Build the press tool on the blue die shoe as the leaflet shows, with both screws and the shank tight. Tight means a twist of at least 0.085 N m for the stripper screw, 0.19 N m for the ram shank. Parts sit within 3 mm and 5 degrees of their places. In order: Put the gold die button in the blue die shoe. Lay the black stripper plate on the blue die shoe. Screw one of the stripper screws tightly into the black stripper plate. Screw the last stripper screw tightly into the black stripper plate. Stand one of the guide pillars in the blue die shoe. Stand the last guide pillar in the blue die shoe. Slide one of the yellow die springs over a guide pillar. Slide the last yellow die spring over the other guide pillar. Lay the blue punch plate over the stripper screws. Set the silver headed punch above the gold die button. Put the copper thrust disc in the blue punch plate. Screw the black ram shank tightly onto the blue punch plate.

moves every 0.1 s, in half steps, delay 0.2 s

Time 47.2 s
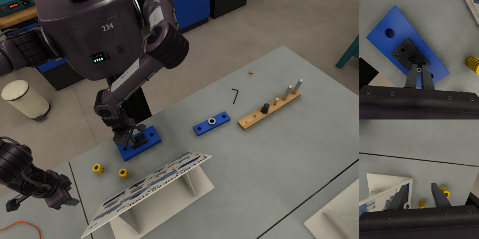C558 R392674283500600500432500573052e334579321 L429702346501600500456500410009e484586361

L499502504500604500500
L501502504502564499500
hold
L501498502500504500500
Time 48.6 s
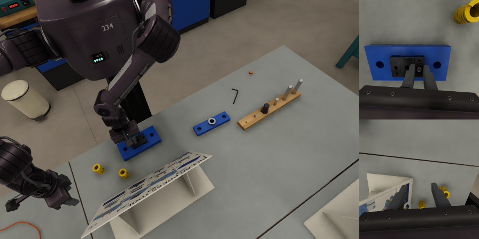C558 R392674283500600500432500573052e334579321 L429703346501600500420501440017e482583361

L501500504500394500500
L501500502498394501500
L501498502498394501500
L501498504498394501500
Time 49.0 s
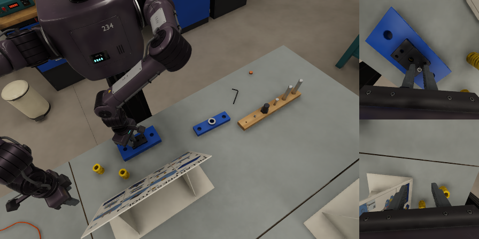C558 R392674283500600500432500573052e334579321 L429703346500600501488501401017e488592361

L501500504500394500500
L501500502500394500500
L501498502499396498500
L499498504499396498500
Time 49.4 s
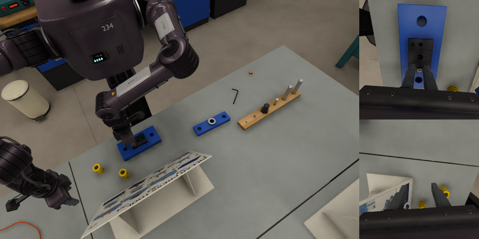C558 R392674283500600500432500573052e334579321 L429703346500600500564500423017e492600362

L499498504498394501500e506526504
L501498502498394501500e503506501
L501498502498394501500e500502500
L501500504500394500500e500500500
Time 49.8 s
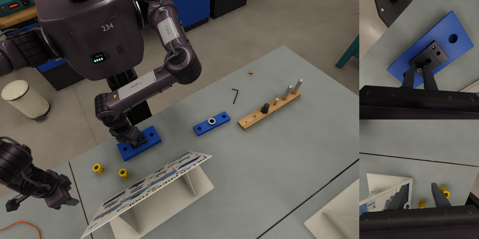C558 R392674283500600500432500573052e334579321 L429703346500600500600500493017e494605363

L501500504500394500500e500500500
L501498502500394500500e497496499
L501498502500394500500e500500500
L501498502499394498500e497498499
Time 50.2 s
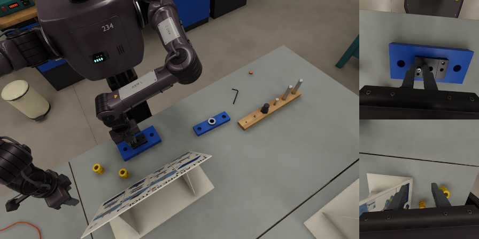C558 R392674283500600500432500573052e334579321 L429703346500600500573500568017e494605363

L501498504499394498500e500502500
L501498504498396501500e500500500
L501500504498396501500e503504501
L501498502500394500500e500500500
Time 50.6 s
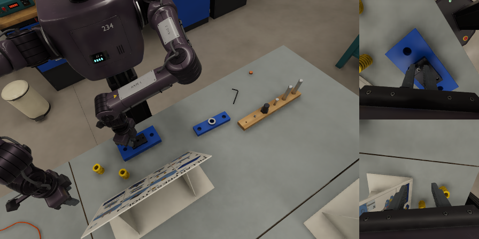C558 R392674283500600500432500573052e334579321 L429702346501600500502500600017e494605363

L501498502500394500500e500500500
L501498502500394500483e497498499
L499500503498394501500
L501498504498402501500e508522505
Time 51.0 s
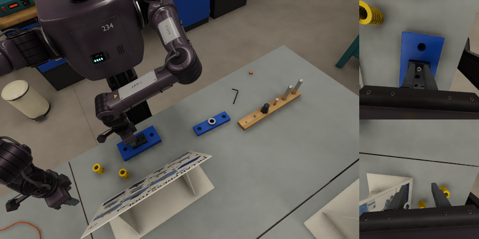C558 R392674283500600500432500573052e334579321 L429702346500600500429500570017e494605363

L501498504500438500500
L501498504500486500500
L501498504500544500500
L501498504500588500500
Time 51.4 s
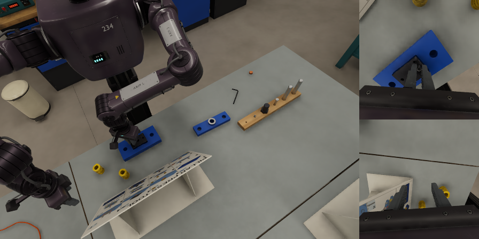C558 R393674283500600500432500573052e334579321 L429702346500600500402500520009e495608364

L501498504500606500500e487466492
L501498504500610500500
L501498504500610500500
L501498504499610498500e478462493
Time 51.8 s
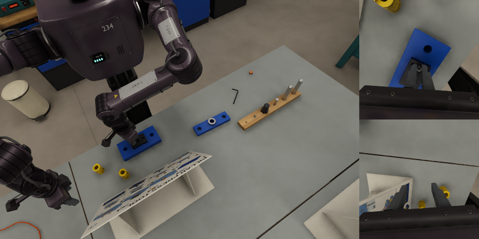C558 R392674283500600500432500573052e334579321 L429702346500600500435500576009e493602362

L501498504499610498500
L501498504502608499500
L501498504502608499500e475464496
L501498504500610500500
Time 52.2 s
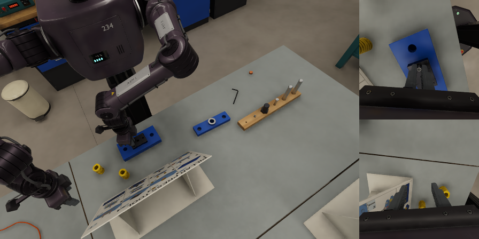C558 R392674283500600500432500573052e334579321 L429702346500600500513500599009e490594361

L501498504500610500500
L502498506500608500500
L502498506500608500500e489488500
L502498506500610500500e497506499
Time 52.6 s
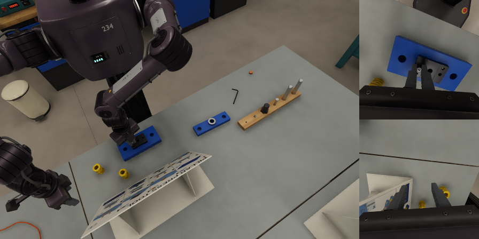C558 R392674283500600500432500573052e334579321 L429703346500600500582500557009e485586361

L502498506500610500500e502506499
L502498506500608500500e496502499
L501498504502608499500e497506499
L501498504502610499500e497508499
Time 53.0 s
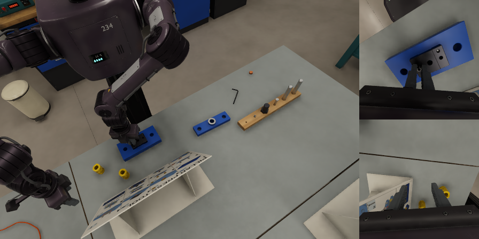C558 R392674283500600500432500573052e334579321 L429703346500600500597500477009e485586361

L501498504500610500500e496498499
L501498504500608500500e496500499
L501498504500608500500e502508499
L501498504500610500500e500500500
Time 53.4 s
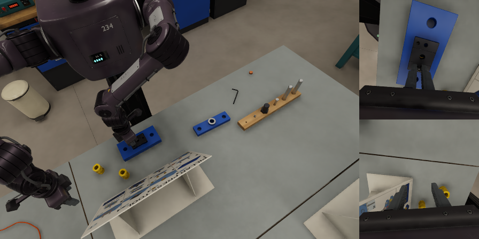C558 R392674283500600500432500573052e334579321 L429703346500600500548500412009e484586361

L501498504500610500500e496500499
L501498504502610499500e502506499
L501498504502610499500e496500499
L501498504500608500510
